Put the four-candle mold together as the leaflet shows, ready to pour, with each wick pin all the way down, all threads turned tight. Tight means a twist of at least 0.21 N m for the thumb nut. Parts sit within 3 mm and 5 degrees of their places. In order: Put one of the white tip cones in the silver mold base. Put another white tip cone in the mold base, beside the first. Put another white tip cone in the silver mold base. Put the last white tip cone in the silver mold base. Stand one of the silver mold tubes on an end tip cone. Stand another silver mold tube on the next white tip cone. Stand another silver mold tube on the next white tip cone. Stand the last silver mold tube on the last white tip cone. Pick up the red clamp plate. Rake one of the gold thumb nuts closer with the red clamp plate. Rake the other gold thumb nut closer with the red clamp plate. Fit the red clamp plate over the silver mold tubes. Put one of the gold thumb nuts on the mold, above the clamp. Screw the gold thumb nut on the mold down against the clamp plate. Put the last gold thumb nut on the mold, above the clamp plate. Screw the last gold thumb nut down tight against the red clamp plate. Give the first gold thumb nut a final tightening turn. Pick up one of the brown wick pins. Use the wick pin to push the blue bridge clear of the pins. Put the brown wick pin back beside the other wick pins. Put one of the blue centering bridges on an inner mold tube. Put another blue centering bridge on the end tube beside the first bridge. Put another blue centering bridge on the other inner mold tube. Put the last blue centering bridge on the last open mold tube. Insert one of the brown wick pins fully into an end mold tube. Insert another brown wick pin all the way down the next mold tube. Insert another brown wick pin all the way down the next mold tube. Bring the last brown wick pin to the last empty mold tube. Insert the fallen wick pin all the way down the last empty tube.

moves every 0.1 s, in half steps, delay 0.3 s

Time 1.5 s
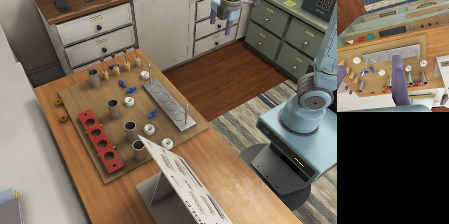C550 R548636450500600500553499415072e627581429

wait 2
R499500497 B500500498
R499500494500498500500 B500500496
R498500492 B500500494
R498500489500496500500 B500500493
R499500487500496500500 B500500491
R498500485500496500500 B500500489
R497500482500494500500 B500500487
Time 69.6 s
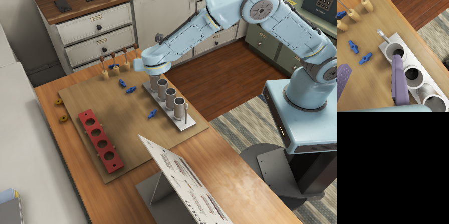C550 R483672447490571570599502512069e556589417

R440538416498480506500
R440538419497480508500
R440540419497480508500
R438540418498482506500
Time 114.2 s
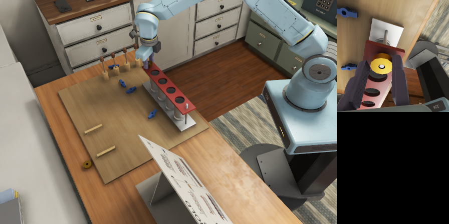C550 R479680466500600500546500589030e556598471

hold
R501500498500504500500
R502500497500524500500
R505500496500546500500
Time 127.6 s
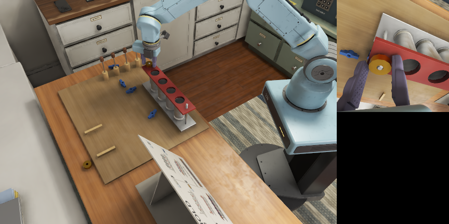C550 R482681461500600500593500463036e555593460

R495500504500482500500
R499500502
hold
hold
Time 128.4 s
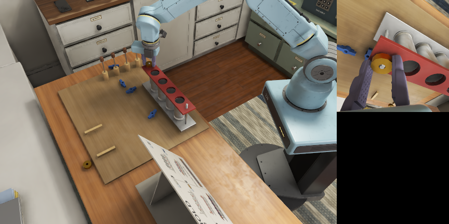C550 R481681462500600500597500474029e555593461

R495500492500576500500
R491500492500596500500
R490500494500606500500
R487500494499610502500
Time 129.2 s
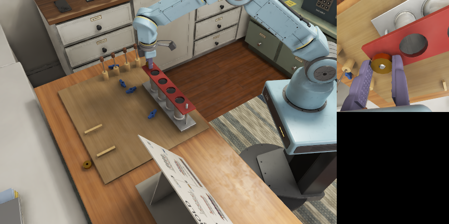C550 R479681459500600500522500402029e552593452

R489500510500610500500
R490500512499612502500
R493500515499614502500
R498500515499612502500e491510485
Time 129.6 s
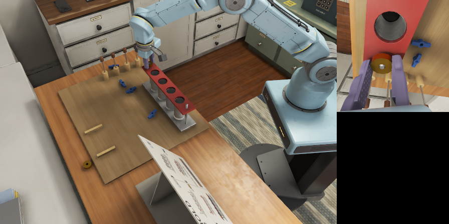C550 R476681459500600500450500414029e549596444

R499500516499612502500
R502500515499612502500
R505500515500612500500
R507500514499612502500
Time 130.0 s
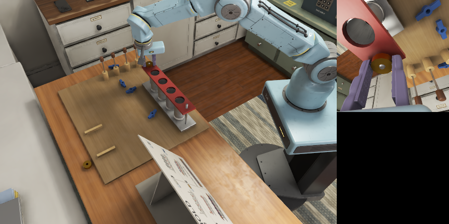C550 R474681462500600500400500492029e547599439

R511500512499612502500
R512500510500614500500
R515500507500612500500
R514500504500610500500
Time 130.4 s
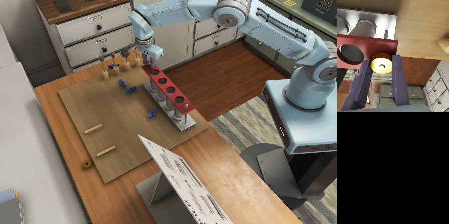C550 R475681465500600500428500570029e545601434

R513500501500592500500
R510500499500566500510
R508500503500536500507
R504500505
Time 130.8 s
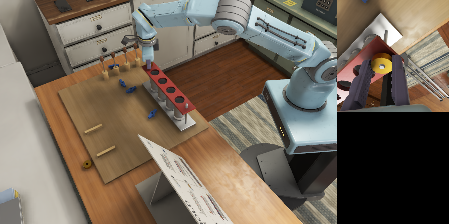C550 R478681466500600500503500600029e544604427

R500500507500480500500
R496500507500452500500
R491500506500422500500
R487500499500398500500
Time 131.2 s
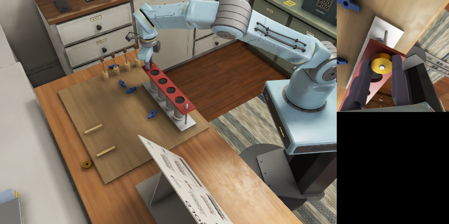C550 R479681466500600500526500597029e544605424

R484500495501390498500
R485500493501390498500
R486500489500388500500
R490498486500386500500
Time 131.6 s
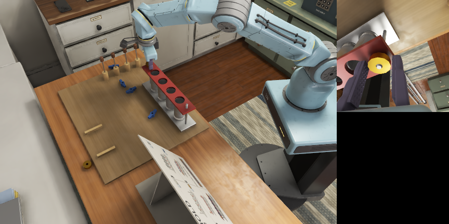C550 R476681467500600500462500592036e544603430

R494500484500388500500
R496500483500390500500
R501500484501390498500
R504500483501388498500
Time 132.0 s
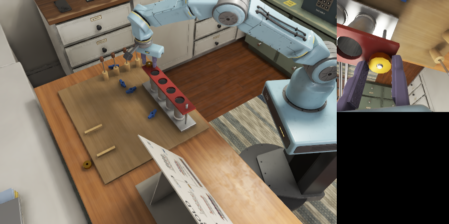C550 R474681464500600500409500541036e545601436

R507500485500390500500
R510500488500388500500
R514500490502388501500
R515500491502390501500
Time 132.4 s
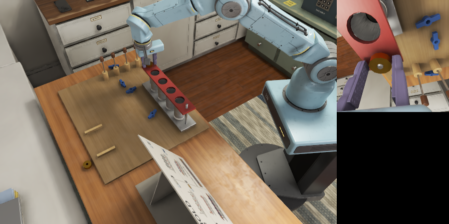C550 R474681460500600500414500449036e547599441

R517498496500390500500
R517500499501386498500
R517502504501386498500
R516500505500388500500
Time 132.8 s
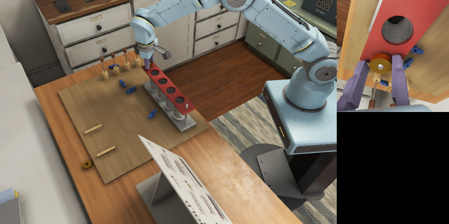C550 R477681458500600500481500402036e550595447

R513500509500390500500
R512500510500396500500
R508500510500412500500
R505500510500432500500
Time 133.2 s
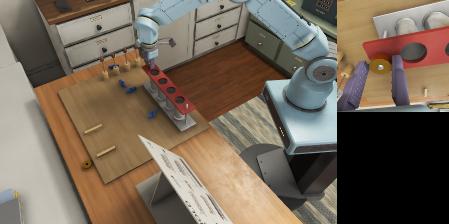C550 R481681460500600500563500422036e554593454

R501500506500462500500
R501500503500488500500
hold
R500500500
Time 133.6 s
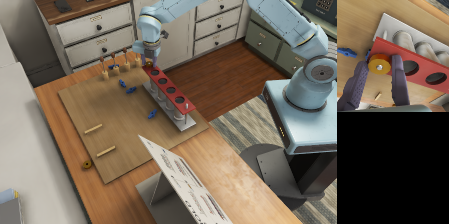C550 R482681462500600500596500472036e556593461

R500500500500500500500
R497500501500492500500
R493500503500482500484
R495500504500486500500
hold
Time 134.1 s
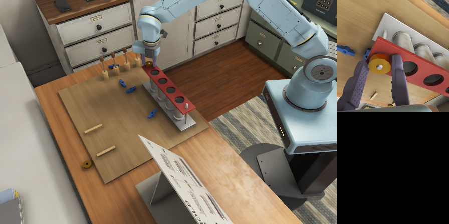C550 R482681462500600500597500474036e556593461

hold
hold
R500500500
hold
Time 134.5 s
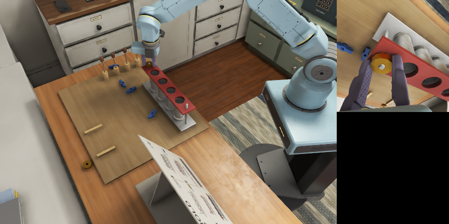C550 R481681462500600500598500483029e555594462

R499500497500518500500
R498500496500542500500
R495500492500570500500
R492500490500594500500
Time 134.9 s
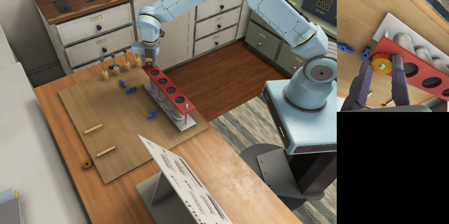C550 R481681462500600500598500483029e555594462

R489500491499608502500
R488500492499610502500
R486500496500610500500
R487500499500608500500
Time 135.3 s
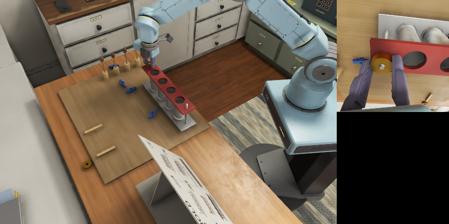C550 R481681460500600500571500430029e554593457

R486500503500608500500
R485500505500608500500
R486500507500610500500
R489500510499608502500
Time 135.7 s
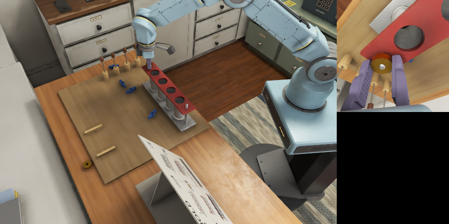C550 R478681459500600500496500400029e552594449

R491500511499608502500
R493500515500610500500e489514484
R496500514499610502500
R498500515499606502500
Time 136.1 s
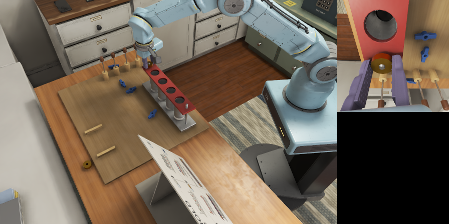C550 R475681460500600500424500435029e549597443

R502500515499608502500
R505500515499608502500
R507500514499610502500
R510500511500608500500
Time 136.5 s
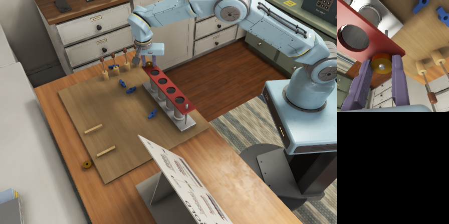C550 R474681462500600500400500503029e546600438

R511500509500608500500
R513500506500608500500
R514500504500608500500
R513500501500608500500
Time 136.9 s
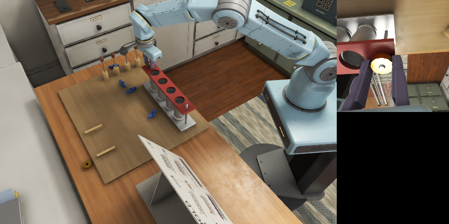C550 R475681465500600500435500576029e545602433

R511500498500588500500
R508500498499564502510
R506500502499538502507
R504500505500512500500
